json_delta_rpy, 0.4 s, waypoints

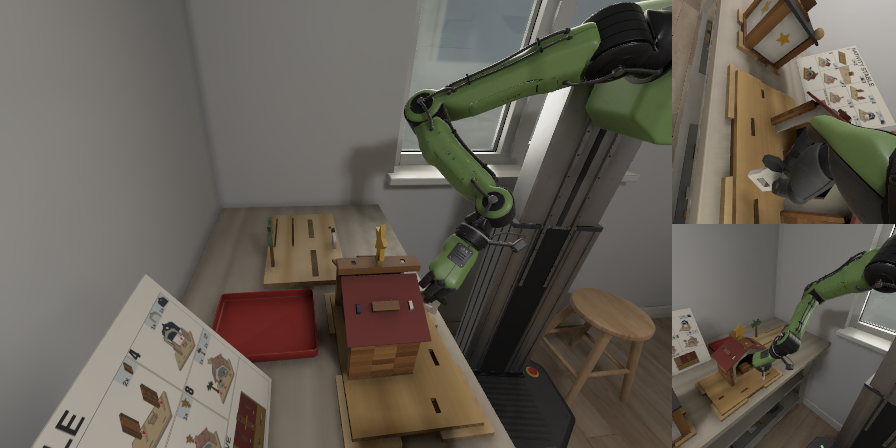R 250 -458 94, -24 -30 -92, 84 -54 -5, 0, tips 15 36 125, 16 54 126, 6 44 66, -10 42 59. Base. Camera 732 -658 536, -87 -1 -50, -3 100 4

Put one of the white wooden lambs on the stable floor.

{"arm": {"position": {"x": -11.1, "y": -4.3, "z": -2.2}, "rotation": {"roll": -0.7, "pitch": 0.1, "yaw": -7.4}, "thumb": {"thumb_x": 1.3, "thumb_y": 6.8, "thumb_z": -2.0}, "index": {"index_x": 1.1, "index_y": -7.4, "index_z": -2.2}, "middle": {"middle_x": 0.0, "middle_y": 0.0, "middle_z": 0.8}, "ring": {"ring_x": 0.0, "ring_y": -0.9, "ring_z": -0.1}}}
